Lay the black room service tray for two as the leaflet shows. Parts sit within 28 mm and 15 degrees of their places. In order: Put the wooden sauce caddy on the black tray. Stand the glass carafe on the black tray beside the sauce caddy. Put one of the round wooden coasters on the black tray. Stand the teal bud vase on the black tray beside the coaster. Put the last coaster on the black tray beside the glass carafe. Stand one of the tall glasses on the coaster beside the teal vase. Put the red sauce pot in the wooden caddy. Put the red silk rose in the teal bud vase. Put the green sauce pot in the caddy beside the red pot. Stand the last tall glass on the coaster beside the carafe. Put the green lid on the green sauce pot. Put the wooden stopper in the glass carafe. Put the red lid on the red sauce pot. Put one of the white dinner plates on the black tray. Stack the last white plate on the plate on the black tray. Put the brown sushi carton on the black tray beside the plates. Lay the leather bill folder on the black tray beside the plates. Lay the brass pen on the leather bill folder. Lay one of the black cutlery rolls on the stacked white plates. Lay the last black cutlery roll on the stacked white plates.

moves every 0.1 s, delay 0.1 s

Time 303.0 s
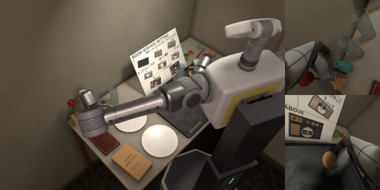C551 R589815556500600502493498600045t511507634i517588636m507548572r489545563e660781477 L414793467474597499523505403065t512490634i525409635m507409635r489408631e452698374

L501531499e503531503
L502528499
L502522500
L502516499
L502507499
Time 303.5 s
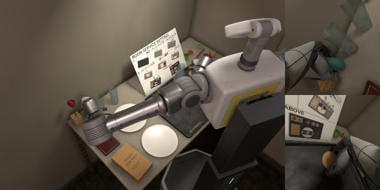C551 R589815556500600502493498600045t511507634i517588636m507548572r489545563e660781477 L414808467474597499523505403065t512490634i525409635m507409635r489408631e454711375

hold
hold
R501502500t501505500i500496500 L501500500t500497500i500502500m500502500r500502500
R501504500t500502500i500499500 L501501500t501494500i500505500m500505500r500505500
R501503499t500499500i500501500 L501501500i500505500
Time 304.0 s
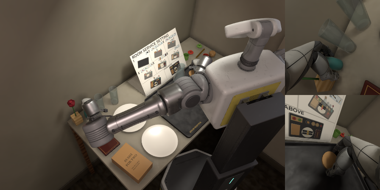C551 R589815556500600502493498600045t511507634i517588636m507548572r489545563e660781477 L414810467474596499523505403063t512489634i525410635m507409635r489409631e454712375

R502500499 Lt501495500i500505500m500505500r500505500
R503491499t500499500 L501499500t501496500i500505500m500505500r500505500
R506481498t500498500i500501500 Lt501496500i500505500m500505500r500505500
R514483497500499500500t499496500i500504500m500500502r500499502 L501498500i500505500m500505500r500505500
R522492495t499494500i500509500m500499505r500499504 L501498500t500497501i500505500m500505500r500505500
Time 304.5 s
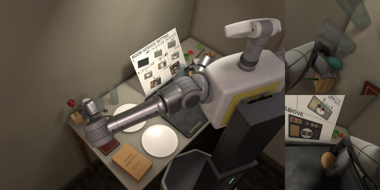C551 R591811556500600502493498600047t511505634i517590636m507548572r489545563e662781476 L414811468474596499523505403047t513481634i525418635m507418635r489417631e454713375

R517498496t499496500i500508500m500499506r500499506 Lt500497501i500505500m500505500r500505500
R508500498t500499500m500499505r500499505 Lt501496500i500505500m500499500r500505500
Rt500501500m500500503 L501499500t500499500i500505500r500505500
Rt501502500r500500502 Lt500495499i500502499m500502499r500505500
Rm500500501 L501499500t501487498i499505499m500506499
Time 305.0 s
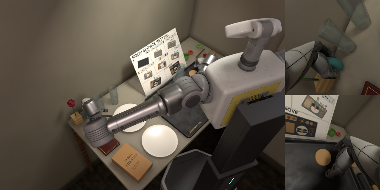C551 R596810555500600502492498600055t511502634i516599636m507547579r489543570e665781475 L414810468474596499523505403042t514480634i525424636m507419635r489425631e454713376

Lt502479496i499509498m500508499
Lt502479496i499511498m500506499
Lt502479495i499512497m500508498r500501500
R503499499 L501497500t501480495
R512499497500499500500 L501488500t501480495
R524498495e522498495 L502475500t501480495
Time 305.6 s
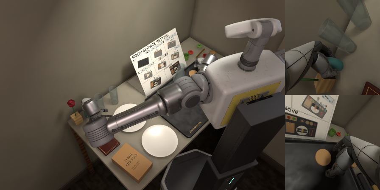C551 R596810554500600502492498600053t511503634i516599636m507547580r489544571e667781474 L414810468474597499523505403038t514477634i525423635m507421636r489428631e454711376

R541496492500498500500 L505459500t501480495
R552492490500497500500 L508448502t501480495
R558491488499497500500 L510444503500501500500t501480495
R558491488499498500500 L512443505t501480495
R557492489499498500500e550484481 L514445506500501500500t501480495
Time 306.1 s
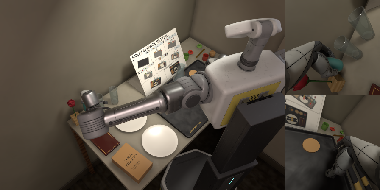C551 R620807550500600501488499599053t511503634i517599636m507547580r489544571e689778465 L417788469474596499522505403038t514477634i525423635m507421636r489428631e451687375

R556492489500497500500e550480481 L519447508500502500500t501480495
R552492490500497500500e545479481 L530459514500503500500t501480495
R547493490499498500500e539479481 L541471520500503500500t501480495
R539494492499499500500 L547483523500503500500t501480495
R531495494 L550491524499504500500t501480495
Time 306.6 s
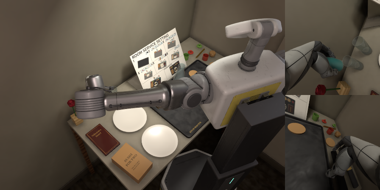C551 R646803544500600500484500599053t511503634i517599636m507547580r489544571e712767455 L431767477473596500518505402038t514477634i525423635m507421636r489428631e452671380

R517497496500499500500 L551495524500504499500t501480495
L551495525500504499500t501480495
L550495526500504500500t501480495
R501500500 L551495526500505500500t501480495e493541521
L551495526500505500500t501480495
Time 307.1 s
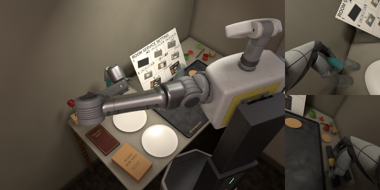C551 R652802543500600500483500599053t511503634i517599636m507547580r489544571e715764453 L457765490474596502512505401038t514477634i525423635m507421636r489428631e448690385

L551494526500504500500t501480495m500509497
L551494526500504499500t501480495
L551494526501504499500t501480495
L550495526501504500500t501480496
L551495526500504500500t501480496
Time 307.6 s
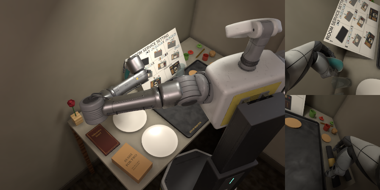C551 R652802543500600500483500599053t511503634i517599636m507547580r489544571e715764453 L483762504474597504504505400038t514477634i525424635m507422635r489428631e448714405

L551495526500504500500t501480496e512532556
L551495526500504500500t501480495
L550495525500504500500t501479495
L550495525500504499500t501480495
L550495525501504499500t501480495
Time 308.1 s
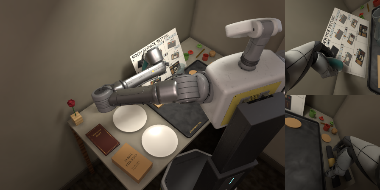C551 R652802544500600500483500599053t511503634i517599636m507547580r489544571e715764453 L509761518474596505497504400038t514477634i525424635m507422635r489428631e457729435

L550495525501504500500t501480495
L550495525500504500500t501480495e531510554
L550495525500504500500t501480496e532506551
L550495526500505500500t501480496e535504548
L550496525501505500500t501480495e536503544
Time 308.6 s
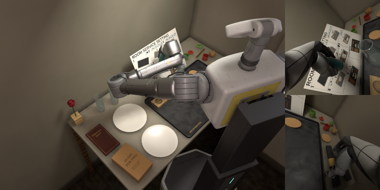C551 R652802544500600500483500599053t511503634i517599636m507547580r489544571e715764453 L535759532474596507490504401038t514477634i525424635m507422635r489428631e474735462

L549497525501504499500t501479495e537502540
L549499525501504499500t501479495e539501537
L547507524501504499500t501480495e539503531
L545517522501504499500t501480495e537506524
L542526521501503499500t501480495
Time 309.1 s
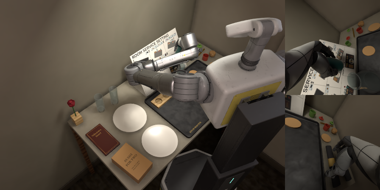C551 R652803544500600500483500599053t511503634i517599636m507547580r489544571e715765453 L561761546475596509483505402038t514477634i525424635m507422635r489428631e494736480

L538532520501503499500t501480495
L537535519501503500500t501480495
L537535518501504500500t501480495
L537535518501504499500t501480495e535508509
L537535519501503499500t501480495e536506508
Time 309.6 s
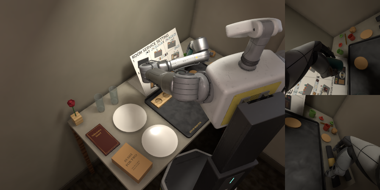C551 R652802544500600500483500599053t511503634i517599636m507547580r489544571e715765453 L582778557475596510477504403038t514477634i525424635m507422635r489428631e513742486

L536535519501503499500t501480495e538506507
L536534519501503499500t501480495e540506506
L535531518501503499500t501480496e541504506
L532528516501503499500t501480496
L521528510t501480495
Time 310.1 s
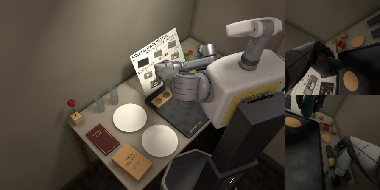C551 R652803544500600500483500599053t511503634i517599636m507547580r489544571e715764453 L602795567476596511473504404038t514477634i525424635m507422635r489428631e534744489

L508529504t501480495e516503499
L500525500t501480495e504497502
L497519499t501480495e501494505
L498510499500501499500t501480495e500496503
Lt501480495e501498502
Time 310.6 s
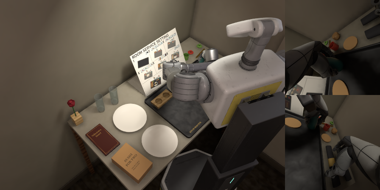C551 R652802544500600500483500599053t511503634i517599636m507547580r489544571e715764453 L606808570476596512471505404038t514477634i525424635m507422635r489428631e538743490

Lt501480495
L499498498t501480495
Lt501480495
Lt501480495
L498499498t501480495
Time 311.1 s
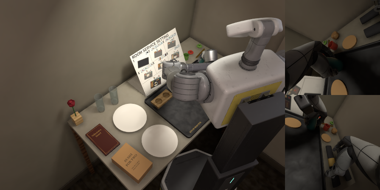C551 R652802544500600500483500599053t511503634i517599636m507547580r489544571e715764453 L606809570477597512471505405038t514477634i525424635m507422635r489428631e537743490

R499499498 L497499498t501480495
Lt501480495
Lt501480495
L499498499500499500500t501480495
Lt501480495
Rt500497500i500503500 L499499498t501487498i499508499m500506499
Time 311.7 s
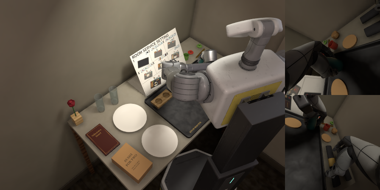C551 R652802543500600500483500599053t511503634i517599636m507547580r489544571e715764453 L605809570477597512471505404038t514477634i525424635m507422635r489428631e537743490

L499500498t500497500i500502500m500501500
Lt500501500i500499500m500499500
L500499499r500499500
L500496499t500500499i500499500m500499500r500498500
L500483499t500500499i500499500m500499500
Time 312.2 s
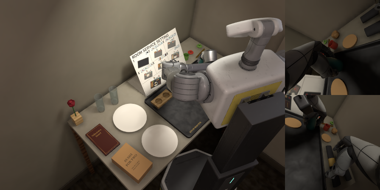C551 R652802543500600500483500599057t510501634i516602636m507547580r489544571e715764453 L605809569477597512472505404042t514479634i526422635m507420635r489428631e537743490

L499468499t500503500i500496500m500496500r500496500
L499454499t499507500i500492500m500493500r500490500e489480512
R497499502 L494449496t499509500i499490500m500491500r500485500e483477513
R490501513500499500500 L479455488499501500500t498510500i499489500m500490500r500484500
R482503526 L463465481499501499500t499508500i499490500m499491500r500487500
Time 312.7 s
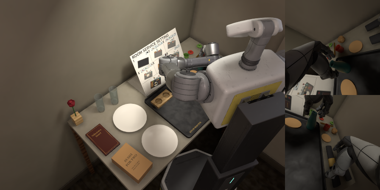C551 R652803544500600500483500598057t510500634i516602636m507547580r489544571e714765455 L603790569477597512471505404058t513486634i525413636m507412636r489415631e528735494

R474503537501498499500 L453470477498501498500
R471504541501497499500 L451473476498502498500i500497500e446490488
R472504542501497500500 L452473475498502498500
R475504539501498501500 L453473475498501498500
R479502534502498501500 L453473475498501498500
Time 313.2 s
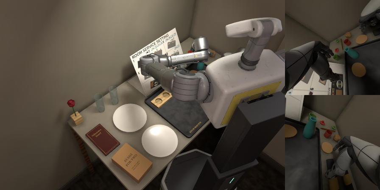C551 R639806565500600500479500598057t510500634i516602636m507547580r489544571e701769476 L580775557481598511468505405072t511493634i525405636m506405636r489405631e500731486

R482502527 L452475475498501499500e451484477
R485501521501499500500 L450479474498501499500e451482473
R489501516501499500500 L448483474498502498500e452483467
R494500508501499500500 L447488473497502498500e453485461
L447490472498501498500e455484457
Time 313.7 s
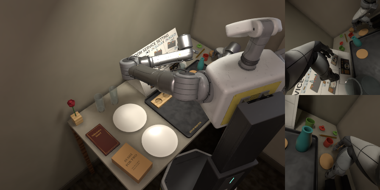C551 R631807577500600501476499597057t510500634i516602636m507547580r489544571e694768485 L555764545485598510466504406072t511493634i525405636m506405636r489405631e474723470

L447492472498501498500e457481454
L447493472498502498500
L446493473498501498500
L447494473498501497500
L447494473498501497500
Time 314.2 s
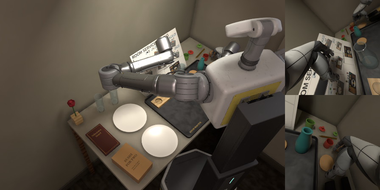C551 R631807577500600502476498597057t510500634i516602636m507547580r489544571e694769485 L528760531489599508464503407072t511493634i525405636m506405636r489405631e454713444

L447493473498502498500
L448492473498502498500
L449493474498501498500
L449494474498501498500e492457456
L448496474498501498500
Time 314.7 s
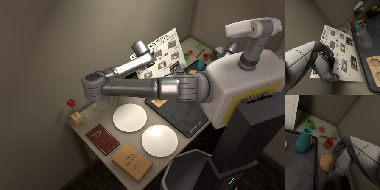C551 R630807577500600502476498597057t510500634i516602636m507547580r489544571e694769485 L501757518493600505461502408072t511493634i525405636m506405636r489405631e445693416

L448501474498501498500
L450509474498502498500
L452519475498502498500
L455526477
L457529478498501499500
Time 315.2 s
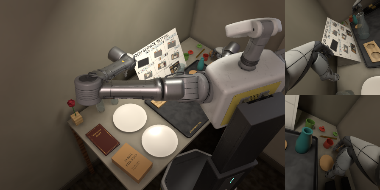C551 R630807577500600502476498597057t510500634i516602636m507547580r489544571e694768485 L474762505498600503458501409072t511493634i525405636m506405636r489405631e446679400

L460528479498501499500
L466524482499501499500
L472521484499501499500
L478516488
L484511491499501500500
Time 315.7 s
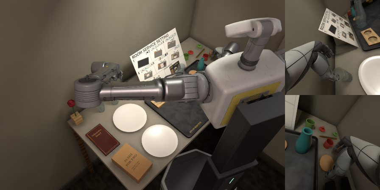C551 R630807577500600502476498597057t510500634i516602636m507547580r489544571e694768485 L455775496500600501457501410072t511493634i525405636m506405636r489405631e446680398

L493504495
L499500498
hold
hold
hold
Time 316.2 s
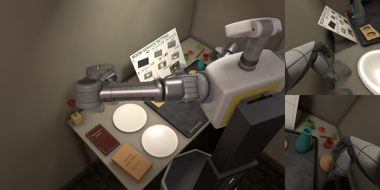C551 R630807577500600502476498597057t510500634i516602636m507547580r489544571e694768485 L452778494500600500456500410072t511493634i525405636m506405636r489405631e446680398

hold
hold
R502500500 L503499500
hold
hold
hold
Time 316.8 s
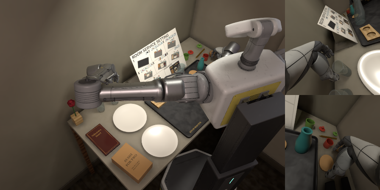C551 R631807577500600502476498597057t510500634i516602636m507547580r489544571e694768485 L453778494500600500456500410072t511493634i525405636m506405636r489405631e446681398

R503507500
R504515500
R504519500
R502518500
R501514499
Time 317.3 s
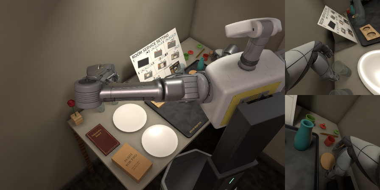C551 R632814578500600502476498597057t510500634i516602636m507547580r489544571e693770483 L453778494500600500456500410072t511493634i525405636m506405636r489405631e446681398

R501510499
R501505499
hold
R501501499
hold
Rt501502500
R501501500t501506500i500496500
hold
Rt501507501i500496500
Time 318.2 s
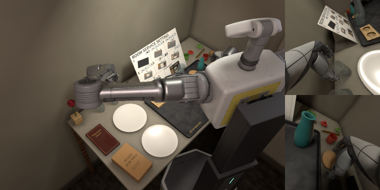C551 R632817578500600501476499597054t511502633i517598636m507547580r489544571e692770483 L453778494500600500456500410072t511493634i525405636m506405636r489405631e446681398

R501501499t501507501i500496500 L502499500
hold
Rt501506500i500496500
Rt501505500i500496500
Rt501505500
Rt501506501i500496500
Ri500496500
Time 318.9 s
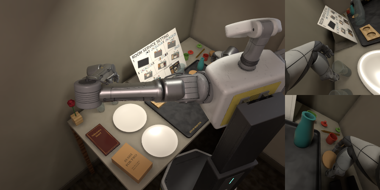C551 R632817578500600501476499597049t511504634i516592636m507547580r489544571e692770483 L453778494500600500456500410072t511493634i525405636m506405636r489405631e446681399

Ri500496500
Rt501504500i500496500
Ri500495500
hold
Rt500501500i500500499
Rt500505501i500496500m500500499r500500499
Rt500507501i500496500m500500497r500500497
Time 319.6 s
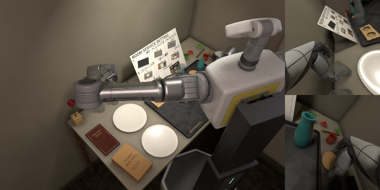C551 R631817578500600502476498597047t511504634i516588635m507547580r489544571e692770483 L453778494500600500456500410072t511493634i525405636m506405636r489405631e446681399

Rt500507500i500495500m500500496
Rt500507500r500500497
Rt500507500m500500497r500500497
R501501499t500507500m500500497r500500497
R501497499t500507500m500500497r500501497
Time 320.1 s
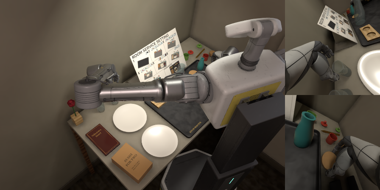C551 R631817578500600501476499597046t511505634i516587635m507547575r489544566e692770483 L453778494500600500456500410072t511493634i525405636m506405636r489405631e446681399

R501492500e504497504
R501485500
R501479498t500506500i501494500m500501499
R499476488
R495476477
